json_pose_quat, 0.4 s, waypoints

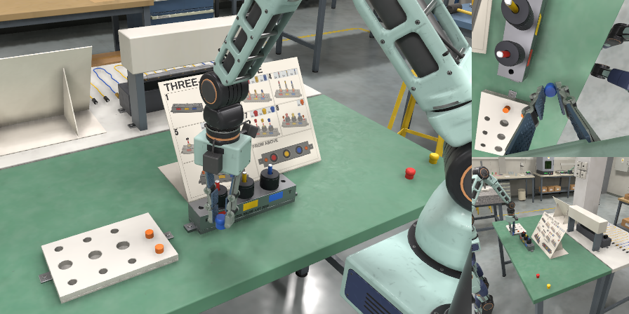R 424 186 95, 1 1 -100, -84 -55 -1, 24. Base. Camera -267 583 695, 74 -46 -50, -52 -86 2
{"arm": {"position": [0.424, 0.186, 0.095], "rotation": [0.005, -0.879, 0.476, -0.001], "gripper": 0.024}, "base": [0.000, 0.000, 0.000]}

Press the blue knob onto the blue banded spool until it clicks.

{"arm": {"position": [0.466, 0.105, 0.132], "rotation": [0.005, -0.960, 0.280, -0.002], "gripper": 0.000}}
